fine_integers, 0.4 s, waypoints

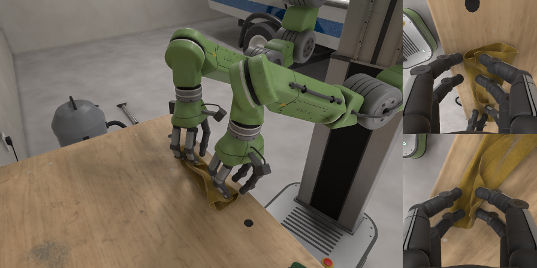R 577 -173 911, 8 9 -99, 95 31 10, 17, tips 18 -18 146, 18 15 145, -18 16 146, -18 -15 145. L 590 -32 911, 3 -11 -99, 92 -39 7, 22, tips 18 20 147, 18 -18 147, -18 -17 146, -18 17 146. Camera 943 247 1364, -56 -59 -58, -71 70 -3
57679,-17306,91059,18362,25294,1840,1718,1839,-1808,14619,1842,1510,14537,-1842,1632,14552,-1842,-1539,14527,58952,-3191,91074,25286,16693,-598,2185,1810,2014,14675,1842,-1771,14655,-1842,-1729,14614,-1842,1699,14643

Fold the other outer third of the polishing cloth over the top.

56231,-17778,91620,18377,25300,1826,3451,1838,-2496,14695,1842,2519,14623,-1842,2616,14697,-1842,-2599,14690,57817,-2677,91591,25287,16694,-586,3609,1809,2652,14659,1842,-2674,14646,-1842,-2559,14645,-1842,2504,14680
